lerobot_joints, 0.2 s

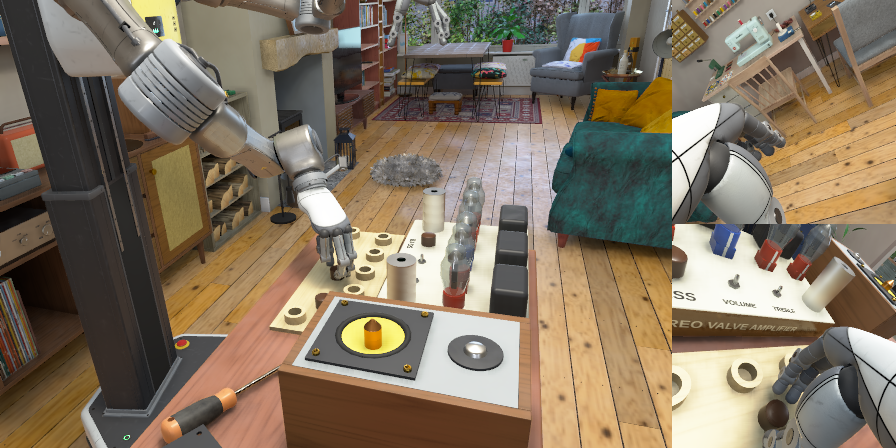R joints 46 49 -95 111 25 -94 150, 507 -278 35, 0 0 -100, 50 -87 0, 35, tips 14 25 134, 26 77 136, 7 77 135, -11 43 71. L joints 58 46 -45 115 44 -95 65, 677 167 397, 0 0 -100, -100 0 0, 104, tips 9 10 133, 25 -112 135, 7 -113 135, -11 -113 131. Torso joints 858. Camera 607 -1113 488, -11 91 -40, 99 9 -5
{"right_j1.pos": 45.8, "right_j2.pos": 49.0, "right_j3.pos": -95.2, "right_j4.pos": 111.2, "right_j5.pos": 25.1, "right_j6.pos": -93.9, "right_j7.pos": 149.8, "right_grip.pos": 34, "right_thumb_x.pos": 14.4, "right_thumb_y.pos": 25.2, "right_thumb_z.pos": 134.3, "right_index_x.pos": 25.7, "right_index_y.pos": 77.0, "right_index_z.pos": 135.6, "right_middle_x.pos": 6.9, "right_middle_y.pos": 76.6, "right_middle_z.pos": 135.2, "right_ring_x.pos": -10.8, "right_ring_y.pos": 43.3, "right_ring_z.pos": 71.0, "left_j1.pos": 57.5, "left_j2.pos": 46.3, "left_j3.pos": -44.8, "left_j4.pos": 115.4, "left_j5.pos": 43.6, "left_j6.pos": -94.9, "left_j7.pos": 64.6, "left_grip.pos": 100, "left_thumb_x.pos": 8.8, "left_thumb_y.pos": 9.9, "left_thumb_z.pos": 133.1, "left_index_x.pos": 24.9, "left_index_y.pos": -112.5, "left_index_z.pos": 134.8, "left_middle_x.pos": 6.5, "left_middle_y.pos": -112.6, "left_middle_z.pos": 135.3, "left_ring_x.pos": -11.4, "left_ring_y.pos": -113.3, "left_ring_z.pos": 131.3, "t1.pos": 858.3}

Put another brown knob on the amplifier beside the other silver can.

{"right_j1.pos": 45.3, "right_j2.pos": 48.3, "right_j3.pos": -95.4, "right_j4.pos": 109.9, "right_j5.pos": 24.6, "right_j6.pos": -93.3, "right_j7.pos": 149.8, "right_grip.pos": 25, "right_thumb_x.pos": 15.4, "right_thumb_y.pos": 30.2, "right_thumb_z.pos": 134.3, "right_index_x.pos": 25.7, "right_index_y.pos": 71.0, "right_index_z.pos": 135.6, "right_middle_x.pos": 6.9, "right_middle_y.pos": 71.6, "right_middle_z.pos": 135.2, "right_ring_x.pos": -10.8, "right_ring_y.pos": 42.8, "right_ring_z.pos": 71.2, "left_j1.pos": 57.5, "left_j2.pos": 46.3, "left_j3.pos": -44.8, "left_j4.pos": 115.5, "left_j5.pos": 43.6, "left_j6.pos": -94.9, "left_j7.pos": 64.7, "left_grip.pos": 100, "left_thumb_x.pos": 8.8, "left_thumb_y.pos": 9.9, "left_thumb_z.pos": 133.1, "left_index_x.pos": 24.9, "left_index_y.pos": -112.5, "left_index_z.pos": 134.8, "left_middle_x.pos": 6.5, "left_middle_y.pos": -112.6, "left_middle_z.pos": 135.3, "left_ring_x.pos": -11.4, "left_ring_y.pos": -113.3, "left_ring_z.pos": 131.3, "t1.pos": 858.4}
